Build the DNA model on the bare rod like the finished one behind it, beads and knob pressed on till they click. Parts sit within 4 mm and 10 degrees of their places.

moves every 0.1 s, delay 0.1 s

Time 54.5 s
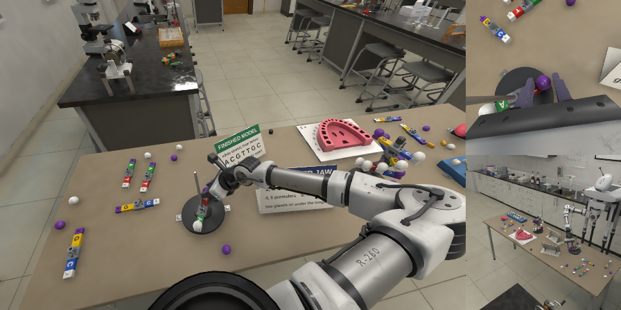C546 R478651350441576526540500592037e577574284 E487546

R506483497500497500500
R505481498500494500500
R503481499500489499500
R498482502500485499500
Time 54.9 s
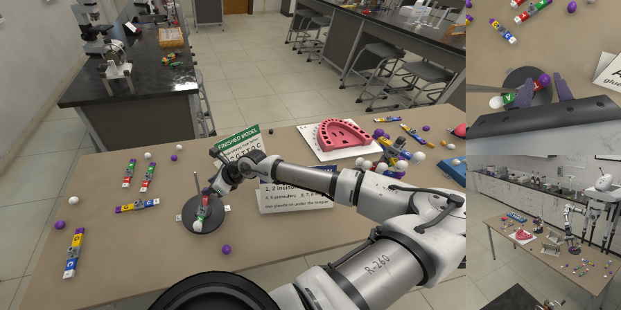C546 R480644349440577522534500594041e578572280 E487546

R494483505500482499500
R488486506499480499500
R483489506499479499500
R478492505500479499500
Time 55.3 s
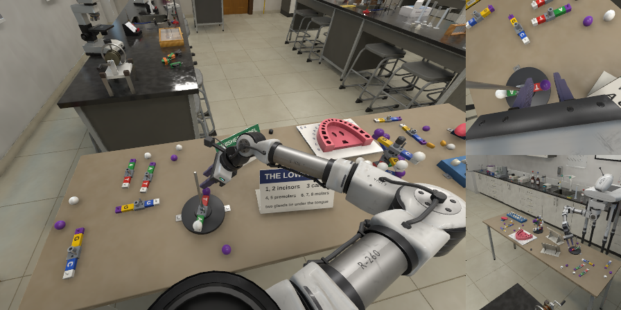C546 R477638351438578505509500600041e576575285 E487546

R475494503500480499500
R472495500500480499500
R469496496500480499500
R466498492501480499500
